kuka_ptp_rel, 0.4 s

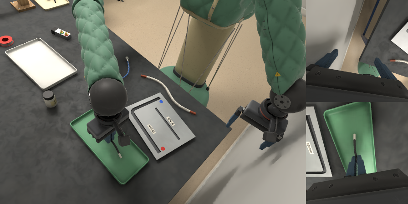R joints 80 8 -84 62 78 -89 -29, 939 102 43, 0 0 -100, 99 -13 0, 5. L joints 125 -18 139 115 68 46 107, 667 441 97, 0 0 -100, 0 -100 0, 110. Torso joints 618. Camera 1151 307 639, -56 -25 -79, -58 80 16

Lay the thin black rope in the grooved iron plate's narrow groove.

R: PTP_REL {A1 0.65, A2 1.08, A3 0.89, A4 9.76, A5 0.35, A6 -2.90, A7 12.68}
R: GRIP(0.0)
L: PTP_REL {A1 -0.04, A2 -0.01, A3 -0.02, A4 -0.08, A5 -0.05, A6 0.05, A7 0.08}
